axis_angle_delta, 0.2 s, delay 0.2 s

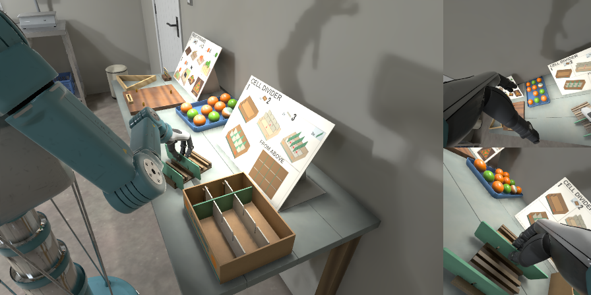R 464 -152 61, 7 -1 -100, 98 -18 7, 0, tips 15 38 124, 22 52 126, 4 53 125. L 473 -14 593, 0 0 -100, -100 0 0, 96, tips 15 12 123, 21 -106 124, 4 -106 125. Base. Camera -80 -711 623, 67 48 -56, 58 -81 0

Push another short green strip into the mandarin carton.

right position: -0.4 -1.0 4.0; thumb: 0.1 1.0 -0.3; index: -0.1 -0.6 -0.2; middle: 0.0 -0.1 -0.1
left position: 0.0 0.0 0.0
base: 0.0 0.0 0.0
